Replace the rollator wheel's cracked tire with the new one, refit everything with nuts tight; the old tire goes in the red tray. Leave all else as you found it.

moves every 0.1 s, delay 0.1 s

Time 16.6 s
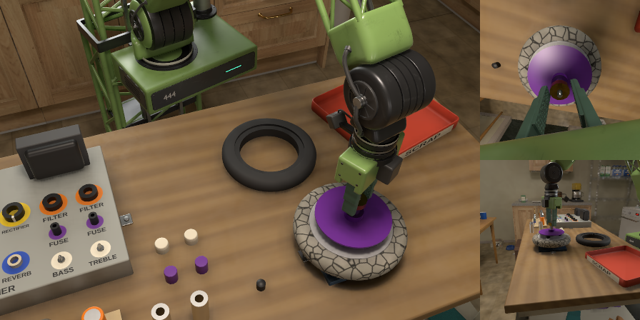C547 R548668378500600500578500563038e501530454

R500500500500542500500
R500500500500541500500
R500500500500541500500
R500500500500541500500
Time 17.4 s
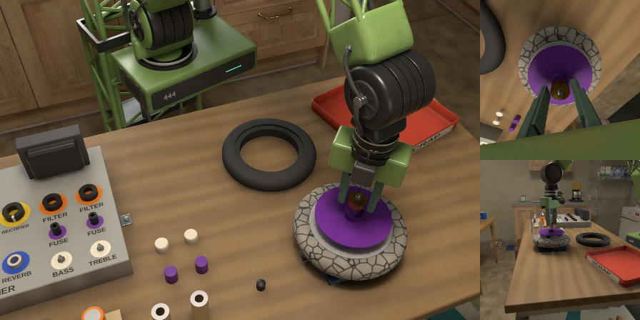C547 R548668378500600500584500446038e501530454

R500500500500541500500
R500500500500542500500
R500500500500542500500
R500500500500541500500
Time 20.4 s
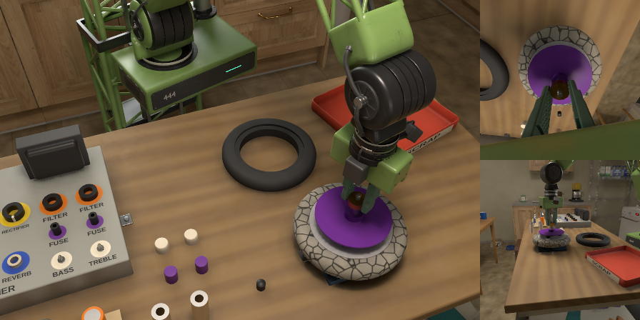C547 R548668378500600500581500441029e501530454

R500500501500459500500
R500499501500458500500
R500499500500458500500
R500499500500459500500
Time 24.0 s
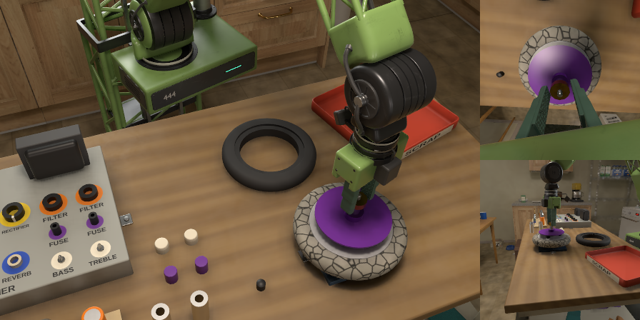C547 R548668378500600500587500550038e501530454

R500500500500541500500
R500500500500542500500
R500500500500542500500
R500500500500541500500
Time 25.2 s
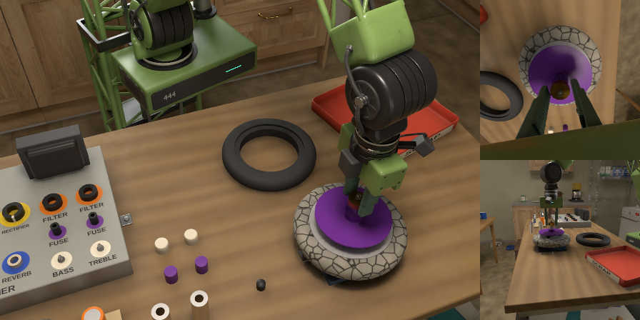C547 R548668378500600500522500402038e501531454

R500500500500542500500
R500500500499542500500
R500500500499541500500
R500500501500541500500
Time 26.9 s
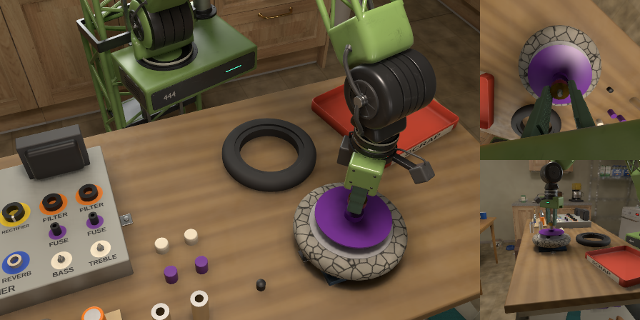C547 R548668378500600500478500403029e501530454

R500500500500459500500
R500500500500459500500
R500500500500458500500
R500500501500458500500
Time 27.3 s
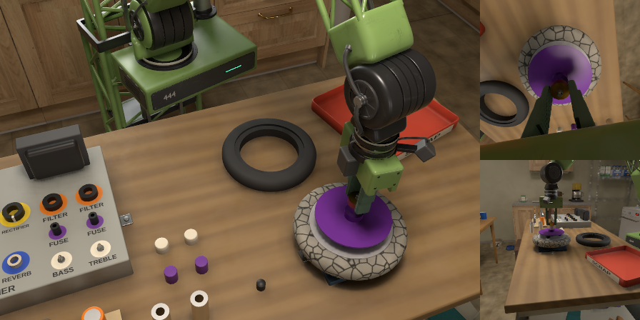C547 R548668378500600500539500408029e501530454

R500500501500459500500
R500500501500459500500
R500500501500459500500
R500500501500459500500
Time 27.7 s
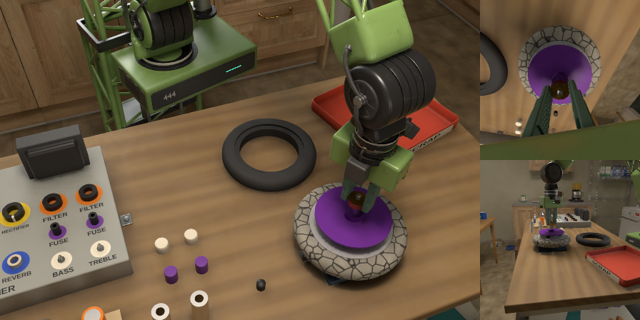C547 R548668378500600500585500448029e501530454

R500500501500459500500
R500500501500458500500
R500500501500458500500
R500500501500459500500
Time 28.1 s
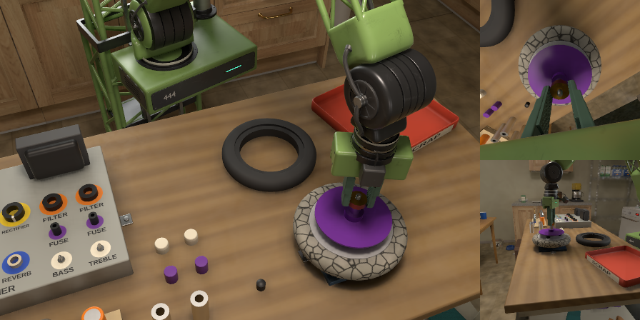C547 R548668378500600500600500507029e501530454

R500500501500459500500
R500500501500459500500
R500500501500459500500
R500500501500458500500
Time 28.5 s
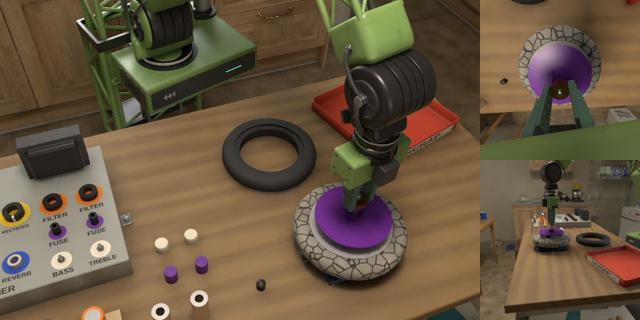C547 R548668378500600500577500564029e501530454

R500500501500458500500
R500500501500459500500
R500500501500459500500
R500500501500459500500
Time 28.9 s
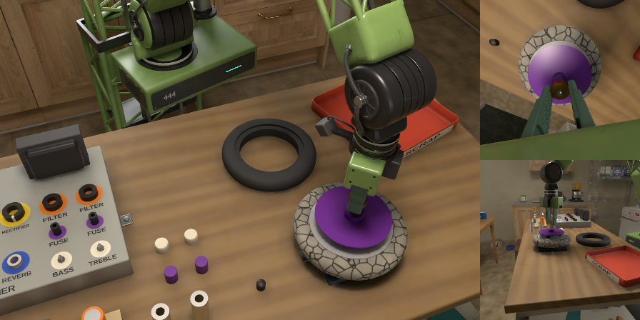C547 R548668378500600500525500597029e501530454

R500500501500459500500
R500500500500458500500
R500500500500458500500
R500500500500459500500
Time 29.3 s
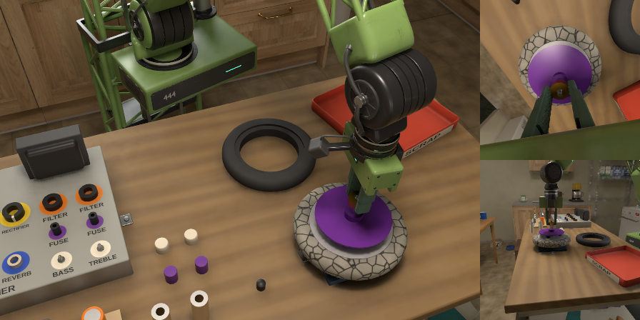C547 R548668378500600500463500593029e501530454

R500500500500459500500
R500500500500464500510
R500500500500479500509
hold
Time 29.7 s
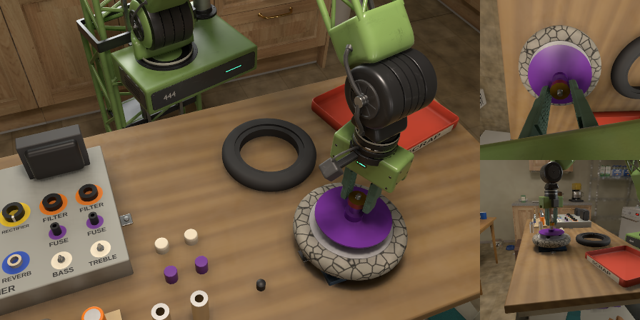C547 R548668378500600500424500565038e501530454

hold
R500500500500506500500
R500500500500521500500
R500500500500535500500
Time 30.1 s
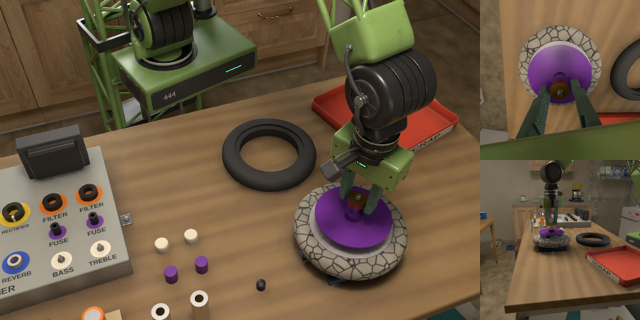C547 R548668378500600500433500574038e501530454

R500500500500540500500
R500500500500541500500
R500500500500541500500
R500500500500541500500
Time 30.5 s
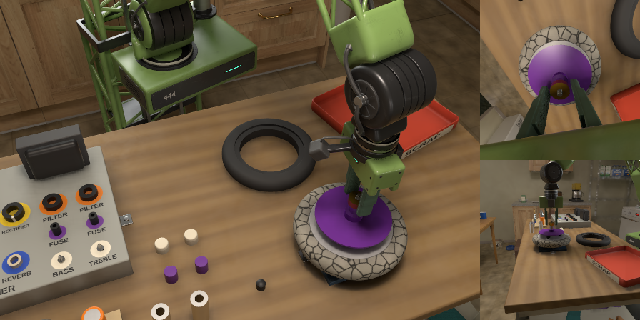C547 R548668378500600500488500599038e501530454

R500500500500542500500
R500500500500542500500
R500500500500541500500
R500500500500541500500
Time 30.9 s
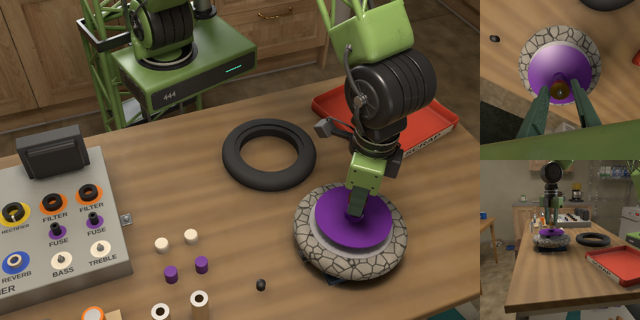C547 R548668378500600500549500587038e501530454

R500500500500541500500
R500500500500541500500
R500500500500541500500
R500500500500541500500
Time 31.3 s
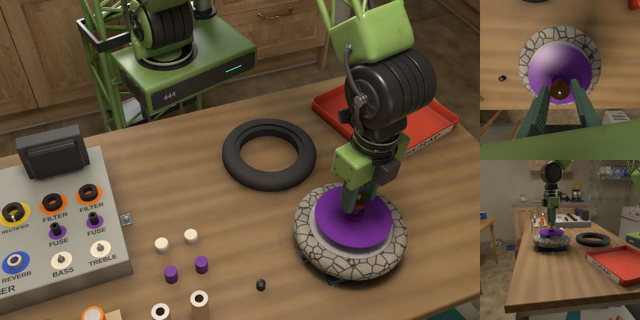C547 R548668378500600500590500543038e501530454

R500500500500541500500
R500500500500541500500
R500500500500542500500
R500500500500542500500
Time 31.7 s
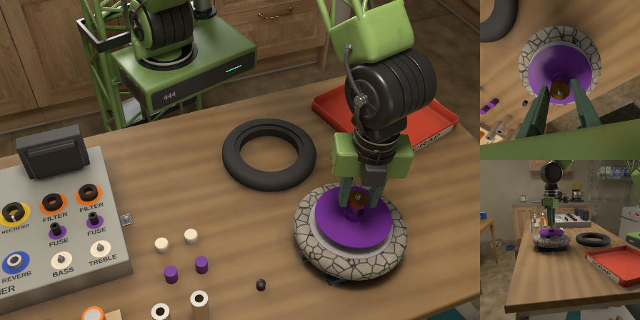C547 R548668378500600500598500482038e501530454

R500500500500541500500
R500500500500541500500
R500500500500541500500
R500500500500541500500
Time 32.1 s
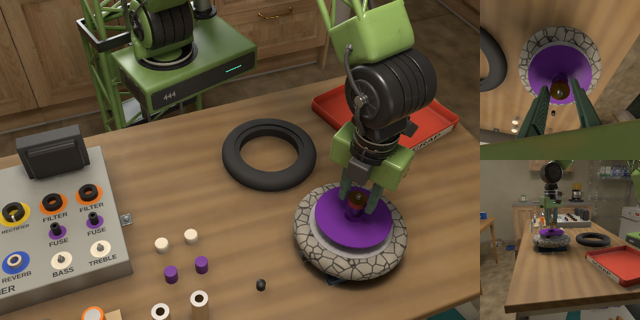C547 R548668378500600500569500428038e501530454

R500500500500541500500
R500500500500541500500
R500500500500541500500
R500500500500541500500
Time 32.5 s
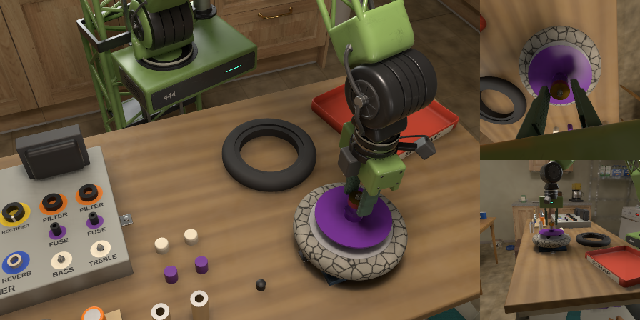C547 R548668378500600500514500401038e501530454

R500500500500541500500
R500500500500542500500
R500500500500542500500
R500500500500541500500
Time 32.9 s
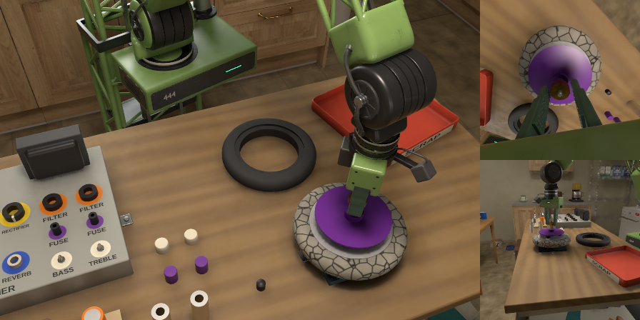C547 R548668378500600500453500412038e501530454

R500500501500533500462
R500500501500517500500
hold
hold
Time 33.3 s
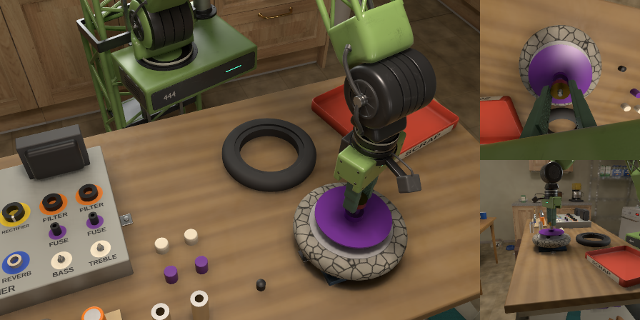C547 R548668378500600500429500430029e501530454

R500499500
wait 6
R500498500
hold
hold
R500498500500483500500
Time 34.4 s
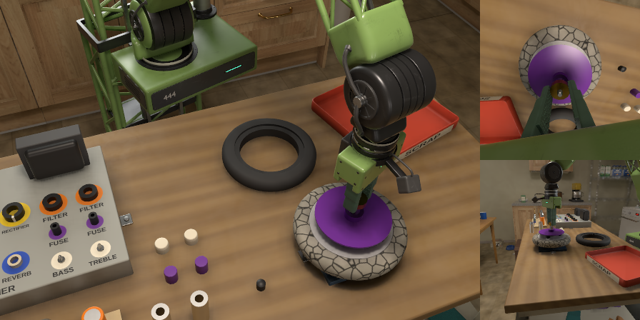C547 R548668378500600500429500430029e501530454

R500498500500466500500
R500498500500460500500
R500498500500459500500
R500498500500459500500
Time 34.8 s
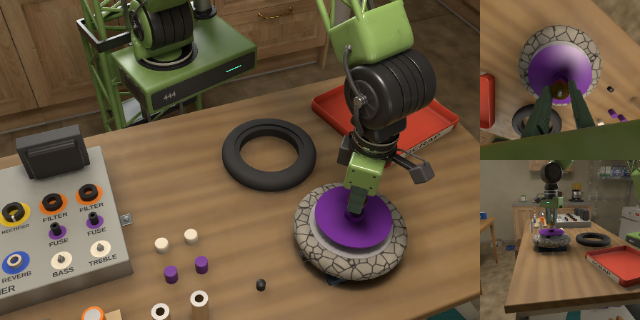C547 R548668378500600500477500403029e501530454

R500498500500459500500
R500498500500459500500
R500498500500459500500
R500498501500459500500
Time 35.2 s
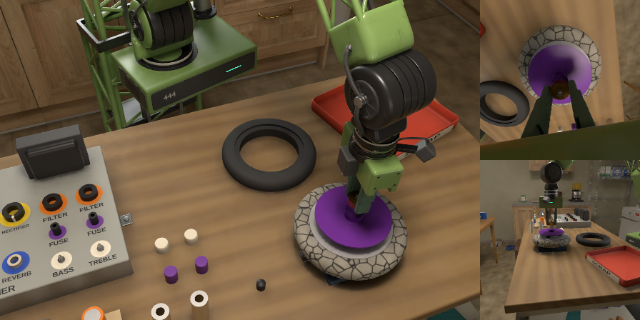C547 R548668378500600500538500407029e501530454

R500498501500459500500
R500498501500459500500
R500498501500459500500
R500498501500459500500
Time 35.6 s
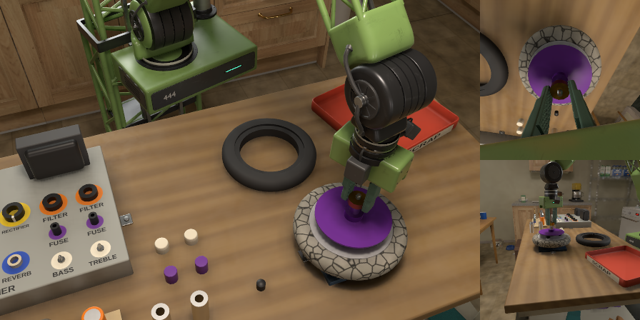C547 R548668378500600500584500446029e501530454

R500498501500459500500
R500498501500459500500
R500498501500459500500
R500498501500459500500
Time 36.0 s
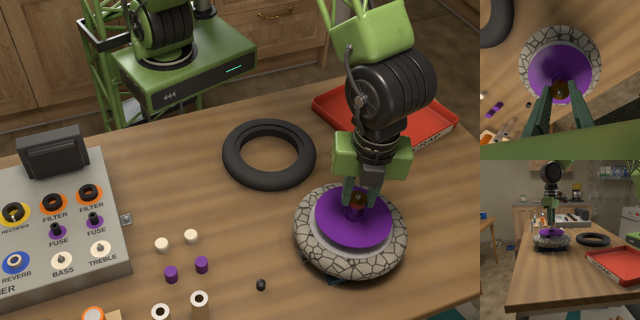C547 R548668378500600500600500505029e501530454

R500498501500459500500
R500498501500459500500
R500498501500459500500
R500498501500459500500
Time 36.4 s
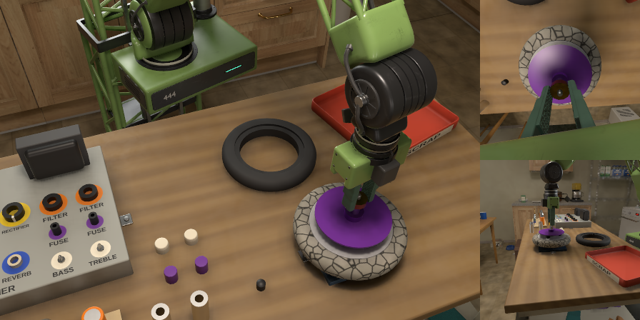C547 R548668378500600500578500562029e501530454

R500498501500459500500
R499498501501459500500
R499498501501459500500
R499498501500459500500
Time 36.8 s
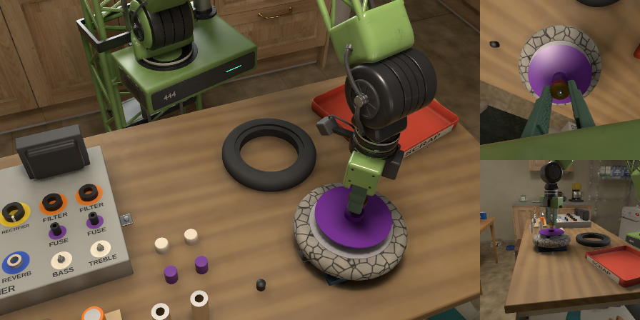C547 R548668378500600500528500596029e501530454

R500498501500459500500
R499498501500459500500
R499498501500459500500
R499498500500459500500
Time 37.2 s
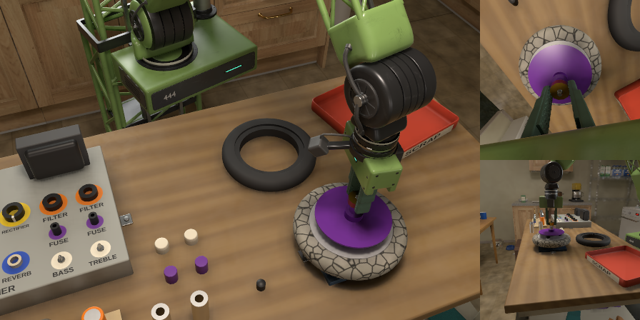C547 R548668378500600500467500594029e501530454

R499498500500460500500
R499498500500460500500
R499498500500459500500
R500498500500459500500
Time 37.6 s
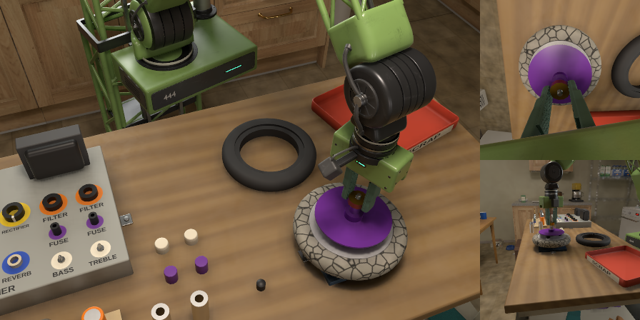C547 R548667378500600500419500558029e501530454

R500499500500459500500
R500500500500459501500
R500500500500459500500
R500500500500459500500
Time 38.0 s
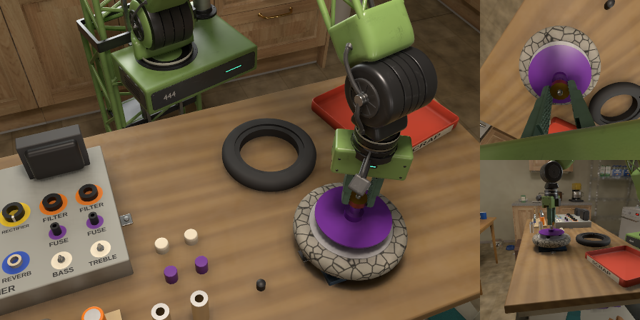C547 R548667378500600500400500500029e501530454

R499499500500464500500
R500498500500480500500
R500496500500494500500
R500496500
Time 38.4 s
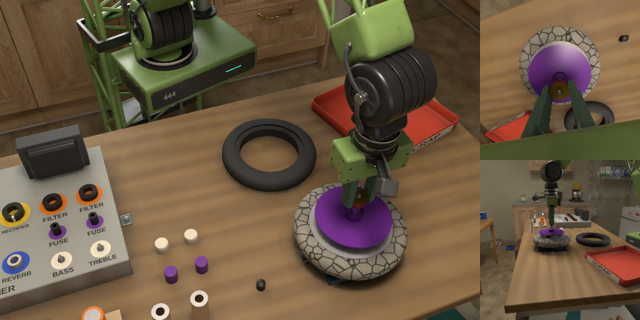C547 R548666378500600500406500467029e500530454

R500496500
R500497500
hold
R500499500
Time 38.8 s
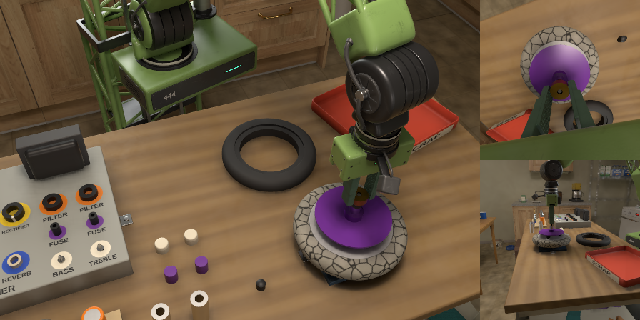C547 R548665378500600500406500467029e500529455

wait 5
R500501500
hold
hold
hold
R500488500
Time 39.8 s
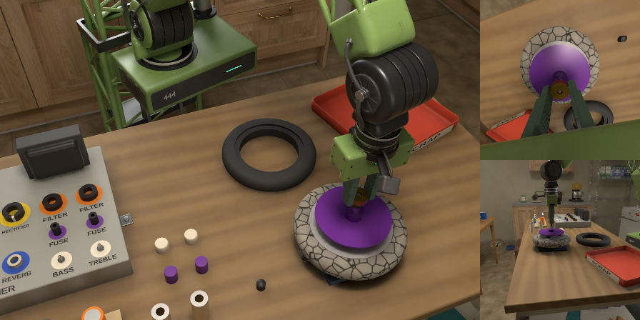C547 R548665378500600500406500467029e500529455

R500478502500501500500
R502481513500509500500
R505493525500519500500
R507506535500527500500
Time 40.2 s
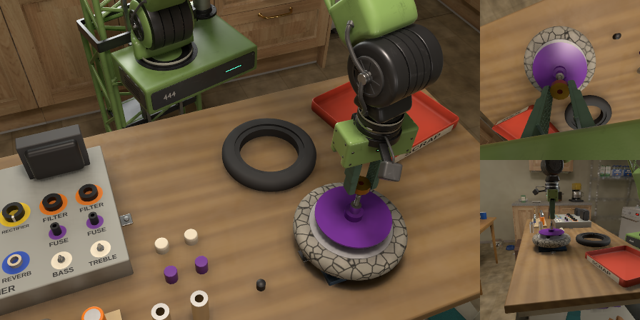C547 R549659382500600500403500476029e499526461

R507516540500533500500
R508525540500535500500
R507527539500535500500
R506531536501536500500
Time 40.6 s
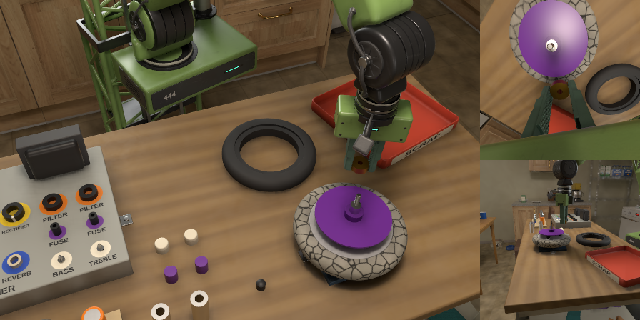C547 R552667399500600499403500525029e502524467

R506534533501536500500
R505538529500536500500
R505541525500536500500
R503539516500537500500
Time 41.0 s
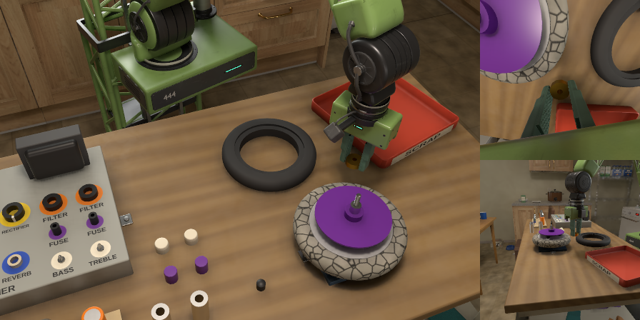C547 R554682413500600500430500571029e510528465

R501533509500537500500
R500523504500531500500
R500514501500522500500
R500507500500512500500
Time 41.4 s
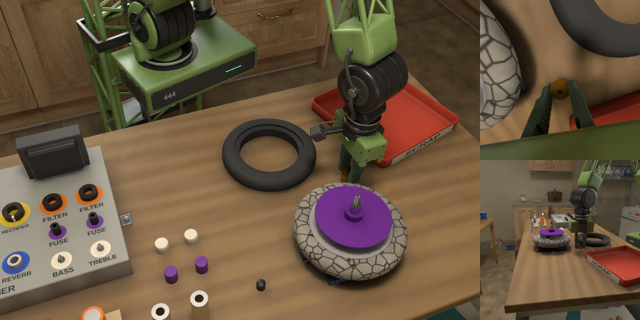C547 R555695416500600500472500596029e516533461

R500504500500504500513
hold
hold
hold
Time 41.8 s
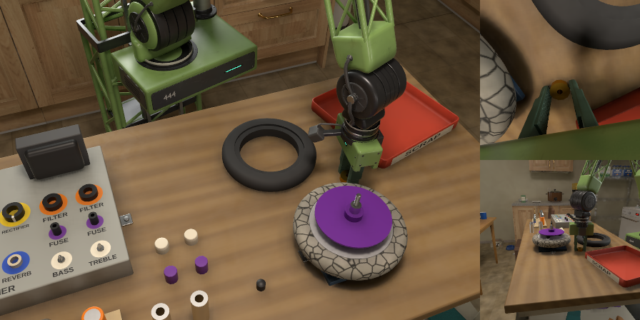C547 R555697416500600500479500598042e517533460

hold
hold
R500485500
R500469498500502500488
R498458492500509499500
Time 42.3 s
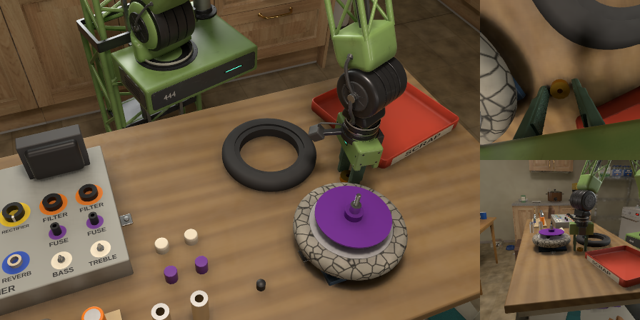C547 R555692416500600500479500598041e513530464

R497456483500518500500
R495457475500527500500
R494460468500533500500
R493466461501536500500
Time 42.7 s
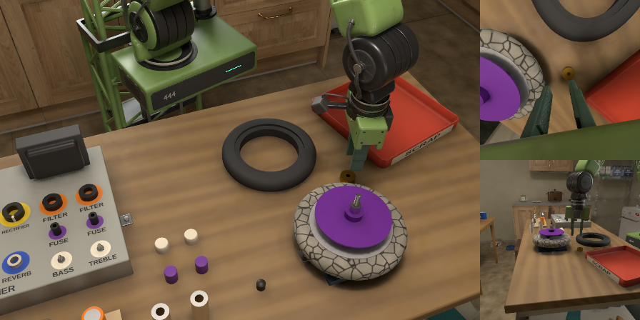C547 R553674408500600500510500599030e504524468

R493468458500537500500
R492473456500537500500
R492478456500535500500
R493491460500527500500
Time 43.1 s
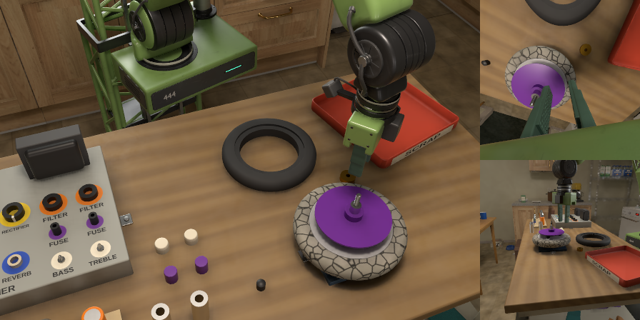C547 R550660390500600500561499579030e499525462

R494504468499517500500
R497522481499508500500
R499532494
R501529500
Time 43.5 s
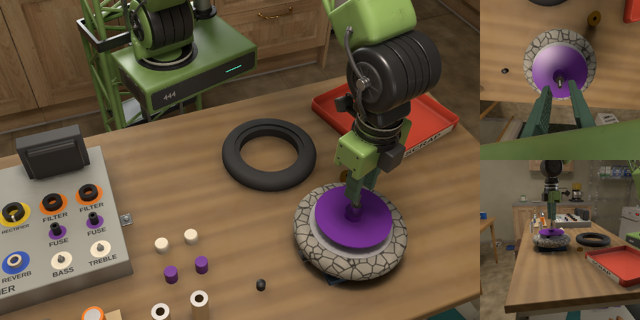C547 R548665378500600500577500563030e500530454

R500519501500500500500
R500510501
R500506500500500500470
hold
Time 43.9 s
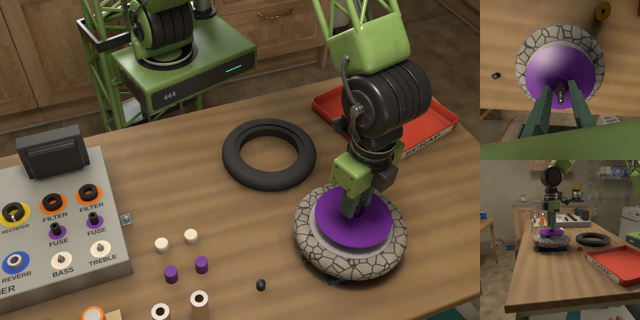C547 R548672378500600500577500563030e502532451

R500501500
hold
hold
hold
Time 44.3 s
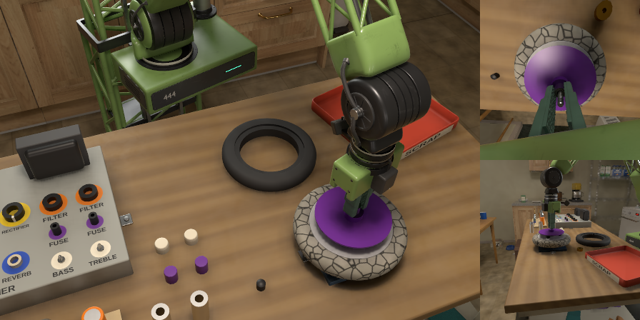C547 R548673378500600500577500563016e502532451

hold
hold
R500491500
R500481500
R500470501
